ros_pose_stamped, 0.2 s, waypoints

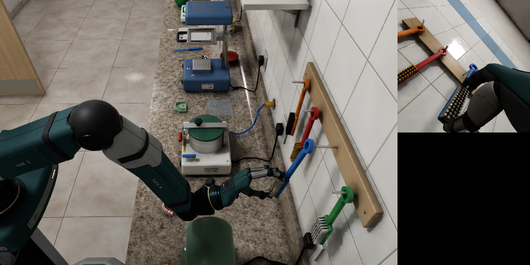R 763 34 371, 98 -3 -20, 20 8 98, 67, tips 16 3 124, 21 86 126, 4 85 125. Camera 570 -407 1032, 0 69 -72, 100 -1 -1
pose: {position: {x: 0.7630, y: 0.0343, z: 0.3705}, orientation: {x: 0.531, y: 0.565, z: 0.420, w: 0.471}}
gripper: {position: 0.0669}
thumb: {thumb_x: 0.0157, thumb_y: 0.0034, thumb_z: 0.1241}
index: {index_x: 0.0214, index_y: 0.0855, index_z: 0.1256}
middle: {middle_x: 0.0040, middle_y: 0.0852, middle_z: 0.1251}

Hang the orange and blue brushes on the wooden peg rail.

pose: {position: {x: 0.7749, y: 0.0333, z: 0.3693}, orientation: {x: 0.531, y: 0.566, z: 0.420, w: 0.471}}
gripper: {position: 0.0520}
thumb: {thumb_x: 0.0167, thumb_y: 0.0204, thumb_z: 0.1236}
index: {index_x: 0.0211, index_y: 0.0744, index_z: 0.1252}
middle: {middle_x: 0.0040, middle_y: 0.0798, middle_z: 0.1243}
